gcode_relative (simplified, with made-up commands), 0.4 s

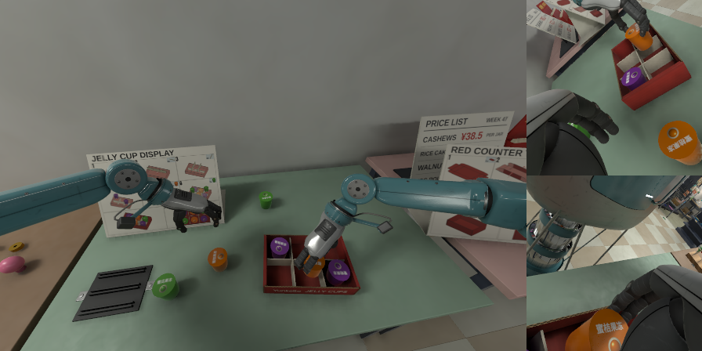R 349 -162 915, 0 0 -100, -50 87 0, 47, tips 15 15 124, 21 77 125, 4 77 125. L 459 145 954, 0 0 -100, -18 98 0, 72, tips 15 -3 124, 21 -90 125, 4 -90 125. Base. Camera 149 -8 1384, 77 -7 -64, -9 -100 0

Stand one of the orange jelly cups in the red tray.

T1 G91 G1 X0.5 Y-0.5 Z-44.5 A0.0 B0.0 C0.0 S32.5
T2 G91 G1 X0.0 Y0.0 Z0.0 A0.0 B0.0 C0.0 S72.7
